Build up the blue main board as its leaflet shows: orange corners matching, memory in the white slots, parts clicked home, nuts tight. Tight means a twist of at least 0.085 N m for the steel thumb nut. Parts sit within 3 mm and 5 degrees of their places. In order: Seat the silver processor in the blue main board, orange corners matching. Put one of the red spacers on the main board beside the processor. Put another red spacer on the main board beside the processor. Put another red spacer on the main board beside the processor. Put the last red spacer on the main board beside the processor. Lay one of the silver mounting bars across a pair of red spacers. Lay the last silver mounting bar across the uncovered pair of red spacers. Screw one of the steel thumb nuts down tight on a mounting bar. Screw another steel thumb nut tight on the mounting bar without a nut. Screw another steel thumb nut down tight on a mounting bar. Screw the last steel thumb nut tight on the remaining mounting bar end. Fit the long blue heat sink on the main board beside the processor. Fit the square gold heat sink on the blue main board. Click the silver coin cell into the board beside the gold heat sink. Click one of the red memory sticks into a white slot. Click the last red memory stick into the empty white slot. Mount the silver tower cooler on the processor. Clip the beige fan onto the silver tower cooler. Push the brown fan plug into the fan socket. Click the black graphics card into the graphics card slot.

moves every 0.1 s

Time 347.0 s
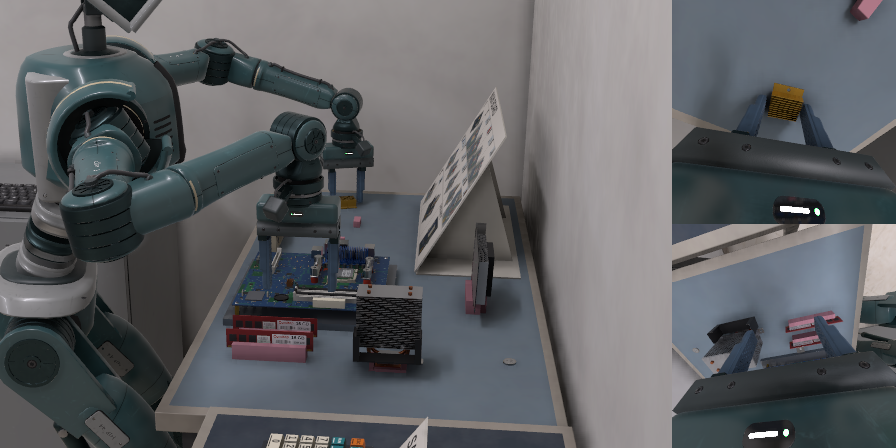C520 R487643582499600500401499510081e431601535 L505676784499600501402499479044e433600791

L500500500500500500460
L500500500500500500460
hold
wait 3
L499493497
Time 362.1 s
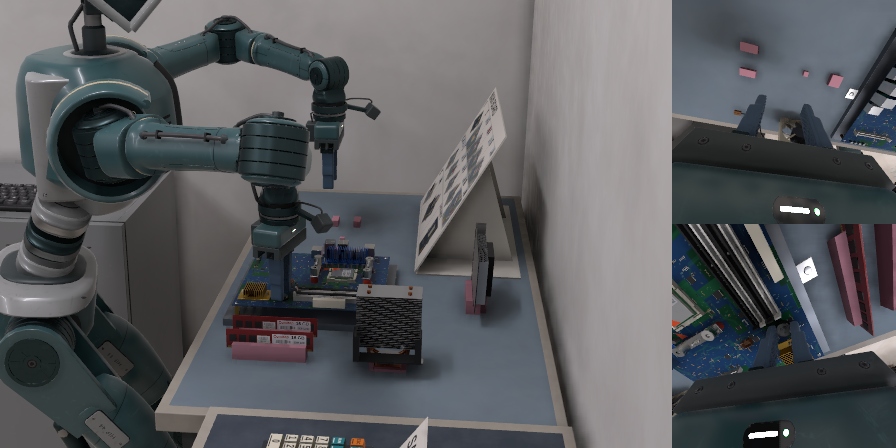C520 R476670637499600500464499407019e480588566 L496650733500600501490501401049e442588785

R500500500500500500510
R500500500500500500507
hold
hold
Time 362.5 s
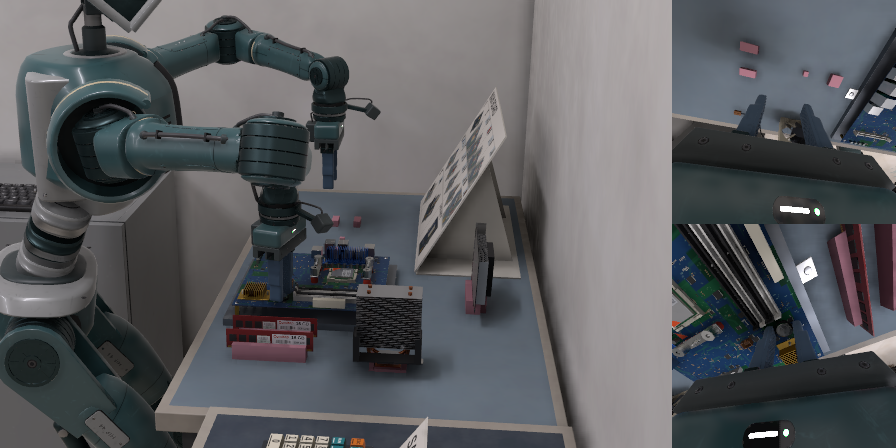C520 R476670637499600500464499407026e480588566 L496650733500600501490501401049e442588785

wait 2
R500499500
R500496500
R500494500
R500493500
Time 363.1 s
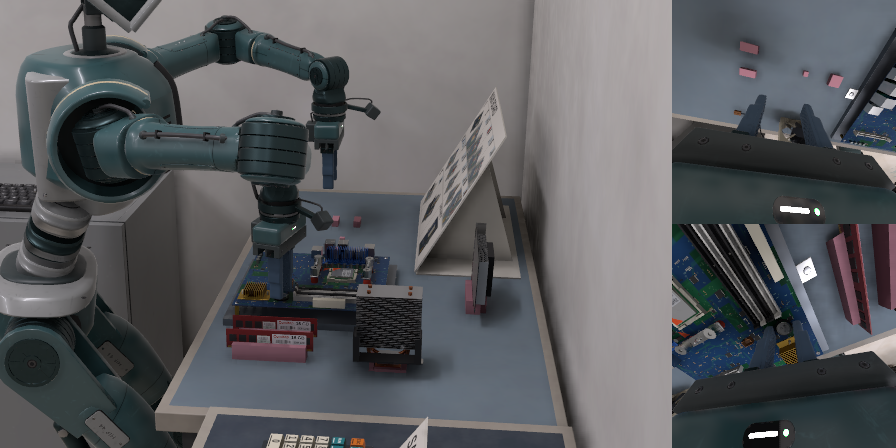C520 R476668637499600500464499407026e479588566 L496650733500600501490501401049e442588785

R500495500
hold
hold
R500500500500500500474
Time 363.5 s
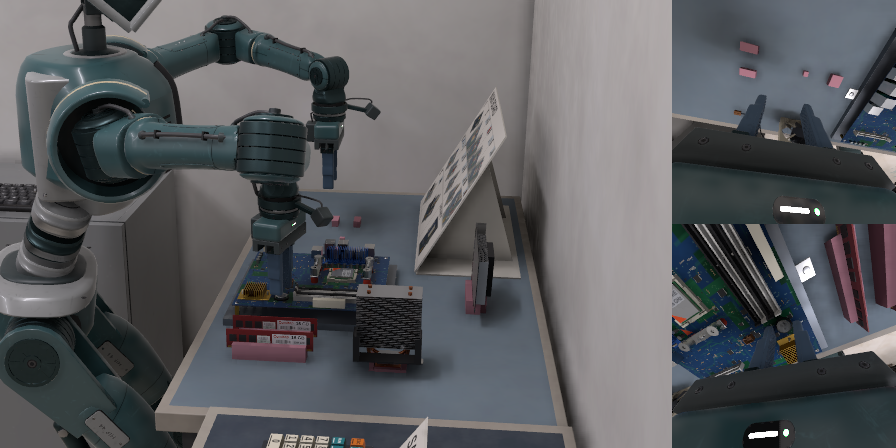C520 R476667637499600500464499407025e479587566 L496650733500600501490501401049e442588785

hold
hold
hold
hold
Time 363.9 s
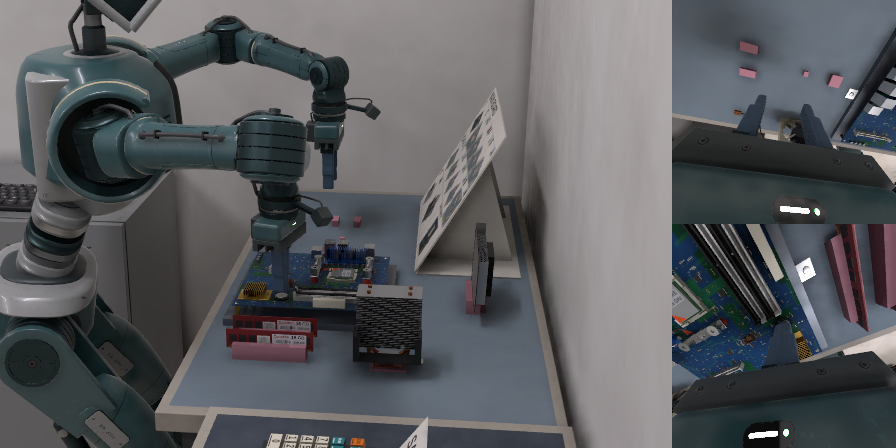C520 R476667637499600500464499407000e479587566 L496650733500600501490501401049e442588785

hold
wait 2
R500503500
R500506500
R501507500
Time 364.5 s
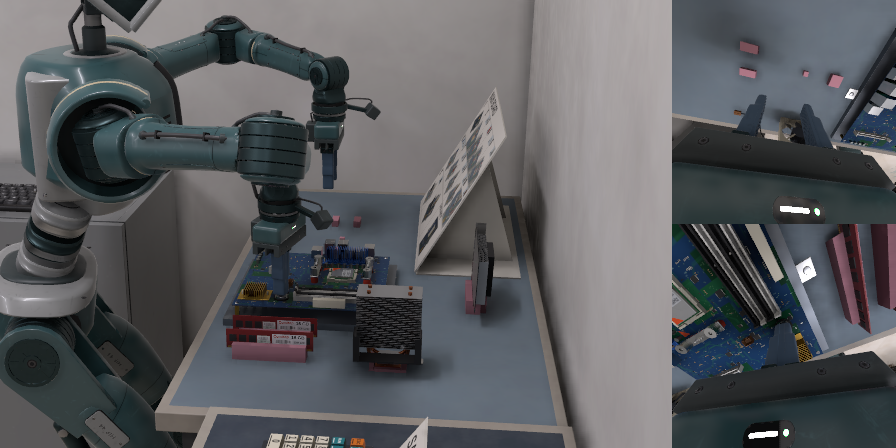C520 R476669637499600500464499407000e479588566 L496650733500600501490501401049e442588785

R500506500
R500506500
R499507500
R499509500
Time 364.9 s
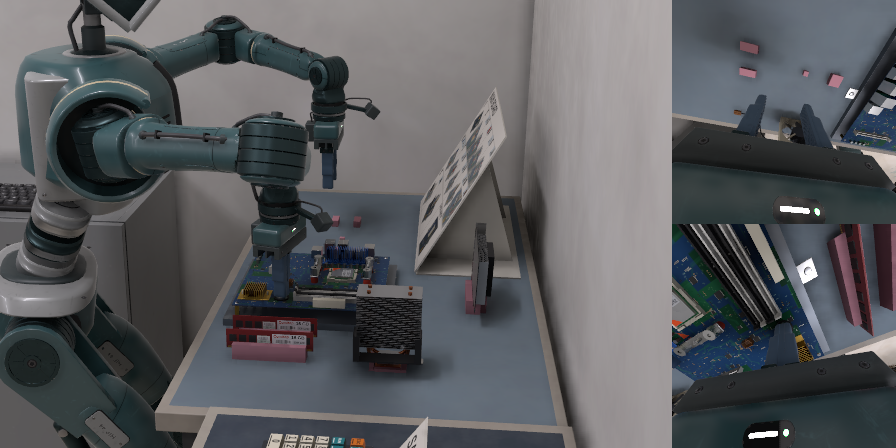C520 R477669637499600500464499407000e480588566 L496650733500600501490501401049e442588785

R500511500
hold
hold
hold
R500506499
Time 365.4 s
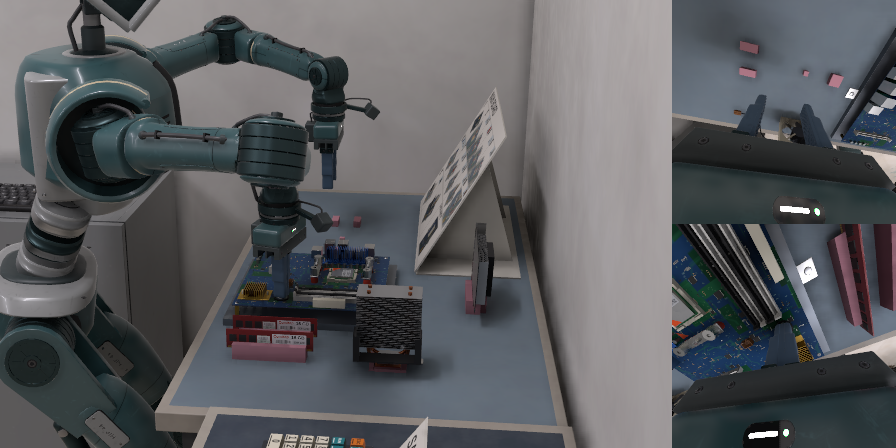C520 R477669637499600500464499407000e480589566 L496650733500600501490501401049e442588785

R499501499
R499496499
R499492500
R500493500
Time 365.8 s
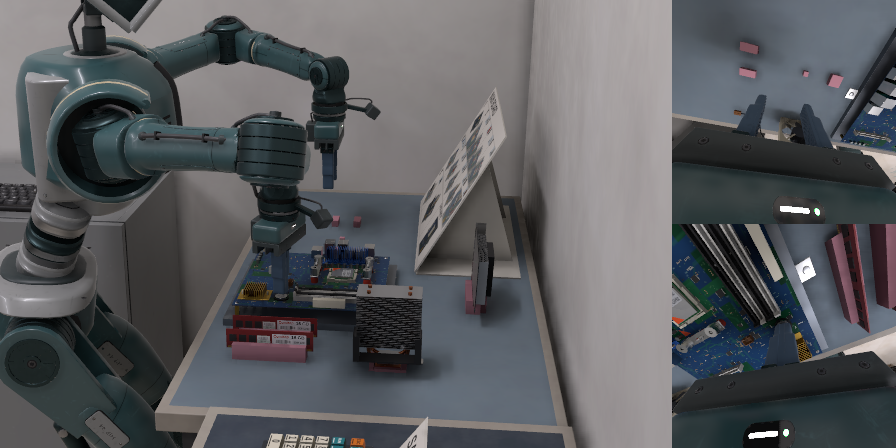C520 R476667637499600500464499407000e479588566 L496650733500600501490501401049e442588785

hold
hold
hold
R500492500
R500485500e497489499
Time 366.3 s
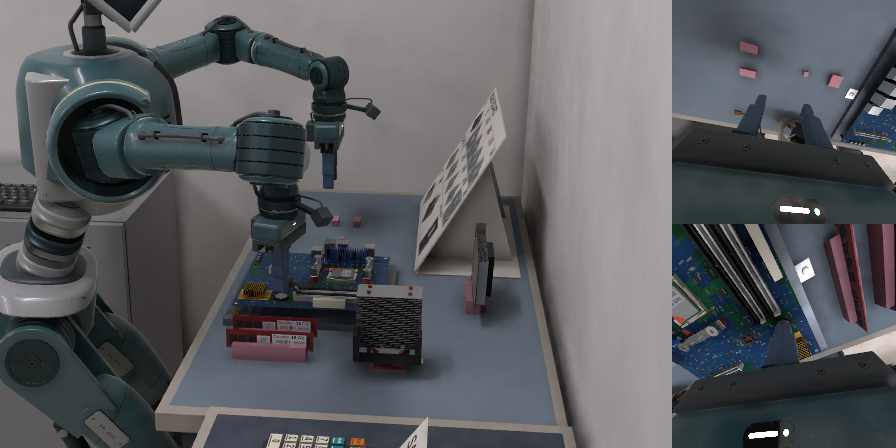C520 R476666637499600500464499407000e479587565 L496650733500600501490501401049e442588785

R500482500
R500485501
R500491500
R500497500
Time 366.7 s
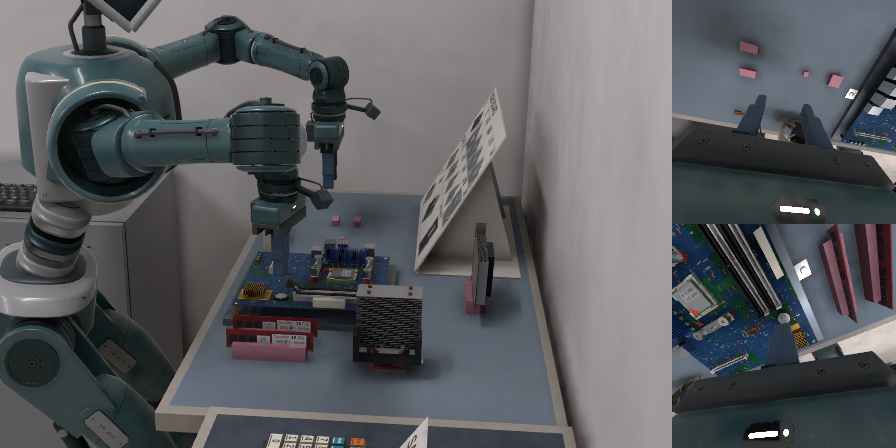C520 R477660637499600500464499407000e477583565 L496650733500600501490501401049e442588785

hold
hold
B498500495
B494501481
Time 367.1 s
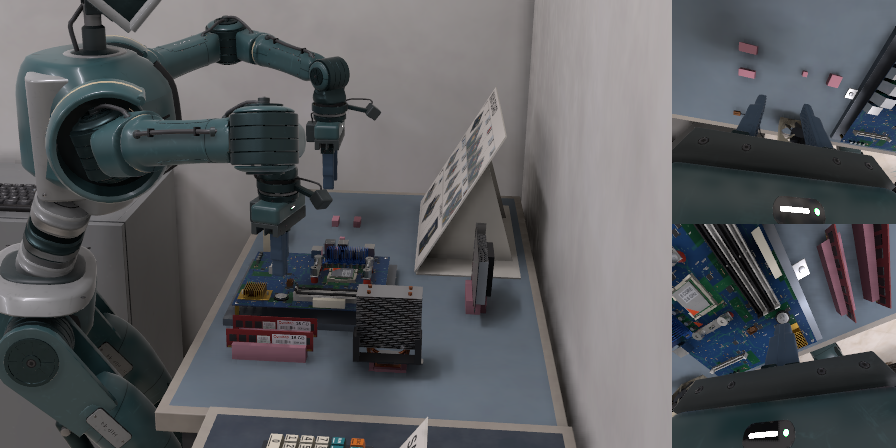C520 R476660636499600500463499407000e477583564 L496650732500600501489501401049e442588785

B490503463
B487504450
B485504447
B487503455
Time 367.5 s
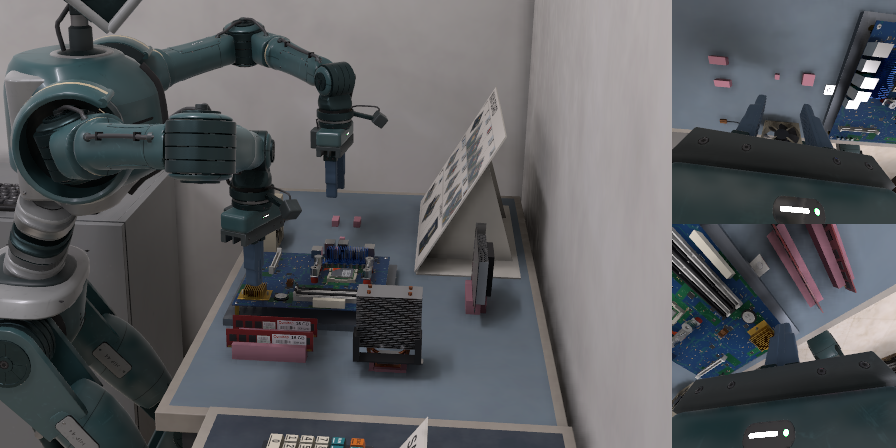C520 R465660625499600500450499413000e458583555 L499650718500600501475501403049e452588778

B492502470
hold
hold
hold
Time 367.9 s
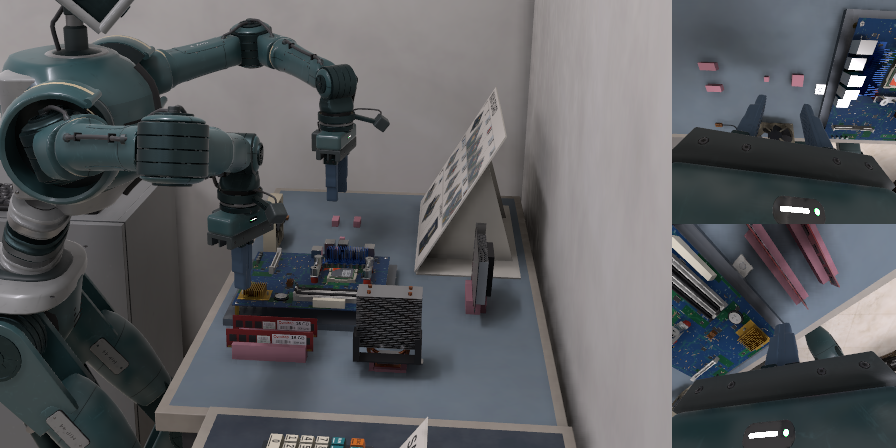C520 R462660623499600500447499415000e450583552 L499650714500600501472501404049e456588775

hold
hold
hold
R501494499500499500518 L500494502
R504489496500496500500 L499489506
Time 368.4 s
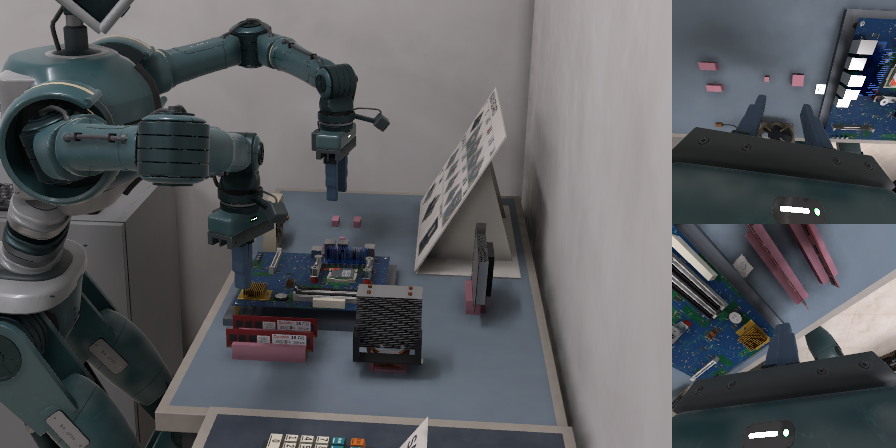C520 R462659623499600500448499415001e450583552 L499649715500600501472501404049e456588775

R513494488500487500500 L496491518
R522502480500478500500 L494498531
R525507476500475500500 L494502536
R523509477500476500500 L494504534500500501500
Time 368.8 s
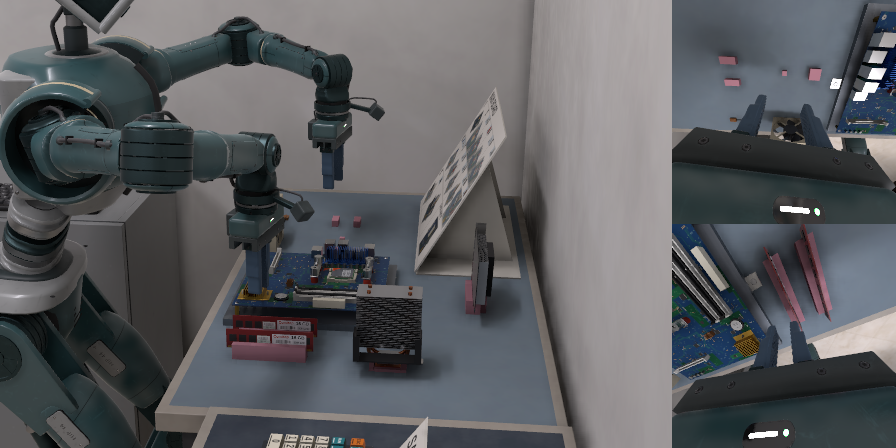C520 R470659615499600500473500404018e445585547 L497647726501600501472501404049e448588782

R516510484499483500500 L495506524
R509509491499491500500 L497507514
R504505497 L499505505
R501502499500499500500 L500502501
